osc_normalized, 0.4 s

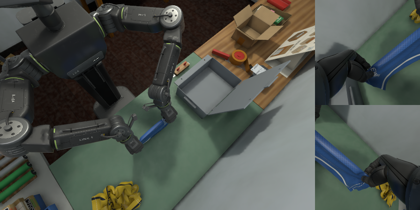R 564 -57 211, -17 0 -99, 99 1 -17, 1, tips 15 32 104, 17 45 105, 3 45 105, -11 41 102, -23 41 92. L 565 129 212, -17 0 -99, -99 0 17, 0, tips 15 -31 104, 17 -44 106, 3 -43 104, -11 -39 103, -23 -40 92. Base. Camera 690 -35 951, -26 23 -94, 67 74 -1

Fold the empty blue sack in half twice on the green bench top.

[0.027, 0.002, -0.013, 0.001, -0.010, 0.000, 1.00, 0.000, 0.000, 0.000, 0.000, 0.000, 0.000, 0.000, 0.000, 0.000, 0.000, 0.000, 0.000, 0.000, 0.000, 0.000, 0.025, -0.001, -0.022, 0.000, -0.011, 0.001, 1.00, 0.000, 0.000, 0.000, 0.000, 0.000, 0.000, 0.000, 0.000, 0.000, 0.000, 0.000, 0.000, 0.000, 0.000, 0.000, 0.000, 0.000, 0.000]
